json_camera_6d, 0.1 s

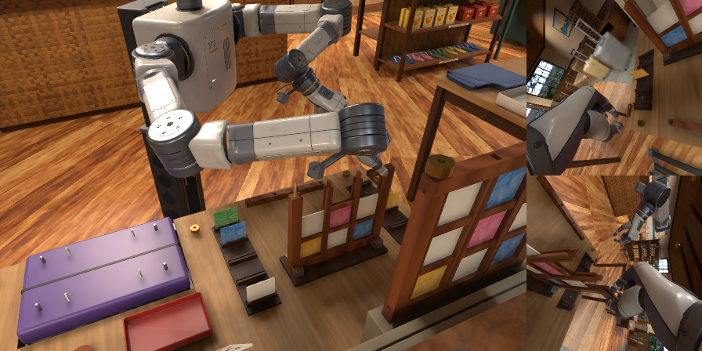R 244 -17 763, 62 55 56, -18 -60 78, 3, tips 15 34 124, 16 59 125, 7 45 63, -10 42 56, -22 42 51. L 204 -131 1059, 25 66 71, -85 -20 49, 3, tips 15 -34 124, 16 -60 125, 7 -44 74, -10 -40 66, -21 -39 59. Base. Camera 719, -3 -80 -60
{"right": {"position": [0.244, -0.017, 0.763], "rotation": [-0.765, 0.585, 0.269, -0.182, -0.598, 0.780], "gripper": 0.003, "thumb": [0.015, 0.034, 0.124], "index": [0.016, 0.059, 0.125], "middle": [0.007, 0.045, 0.063], "ring": [-0.010, 0.042, 0.056], "little": [-0.022, 0.042, 0.051]}, "left": {"position": [0.204, -0.131, 1.059], "rotation": [-0.469, 0.721, -0.510, -0.848, -0.205, 0.490], "gripper": 0.003, "thumb": [0.015, -0.034, 0.124], "index": [0.016, -0.060, 0.125], "middle": [0.007, -0.044, 0.074], "ring": [-0.010, -0.040, 0.066], "little": [-0.021, -0.039, 0.059]}, "base": [0.000, 0.000, 0.000]}

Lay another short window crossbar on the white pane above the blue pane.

{"right": {"position": [0.234, -0.028, 0.773], "rotation": [-0.752, 0.615, 0.237, -0.242, -0.592, 0.768], "gripper": 0.000, "thumb": [0.016, 0.039, 0.123], "index": [0.017, 0.054, 0.124], "middle": [0.007, 0.045, 0.063], "ring": [-0.010, 0.044, 0.056], "little": [-0.021, 0.041, 0.051]}, "left": {"position": [0.204, -0.131, 1.059], "rotation": [-0.469, 0.721, -0.510, -0.848, -0.205, 0.490], "gripper": 0.003, "thumb": [0.016, -0.033, 0.124], "index": [0.015, -0.061, 0.125], "middle": [0.007, -0.044, 0.074], "ring": [-0.010, -0.040, 0.066], "little": [-0.021, -0.039, 0.059]}, "base": [0.000, 0.000, 0.000]}
